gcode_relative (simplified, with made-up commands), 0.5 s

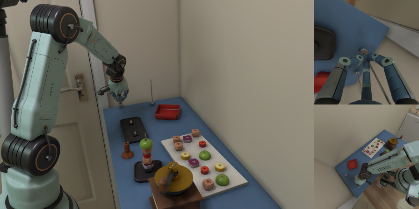R 383 347 83, 16 40 -90, 34 83 43, 0, tips 0 -8 146, 8 4 147, -7 4 146. Base. Camera -15 -738 605, 43 79 -44, 86 -51 -5

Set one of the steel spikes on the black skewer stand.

G91 G1 X-2.4 Y-40.0 Z16.3 A-0.2 B0.1 C44.1 S0.0
